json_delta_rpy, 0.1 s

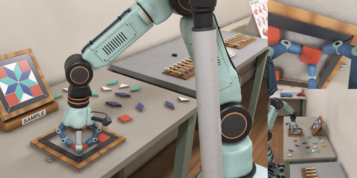R 296 280 11, 1 1 -100, 26 97 1, 45, tips 0 -32 133, 26 15 133, -26 14 133. Base. Camera -327 895 597, 53 -75 -40, -80 -59 5

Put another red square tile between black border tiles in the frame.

{"arm": {"position": {"x": -1.8, "y": 1.2, "z": 3.1}, "rotation": {"roll": 2.3, "pitch": 2.7, "yaw": 0.0}}}
